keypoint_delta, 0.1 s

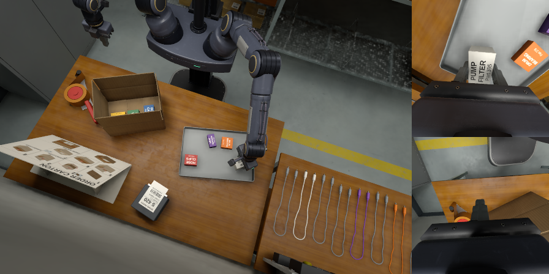R -406 915 764, 0 100 0, 95 0 -30, 0. L 242 1092 256, 0 100 0, -37 0 93, 49. Base. Camera 1937, 6 94 33, 100 -6 0

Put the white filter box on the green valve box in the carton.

R500500500 L499461500501501497497501505
